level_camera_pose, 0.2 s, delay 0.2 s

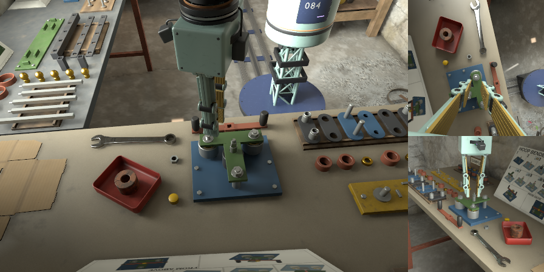R 2 429 415, 1 100 1, 32 -1 95, 32. Camera 562, -4 76 65, 100 5 0
R500607354501600501532499595032

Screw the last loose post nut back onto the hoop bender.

R487611353500600500472500596032
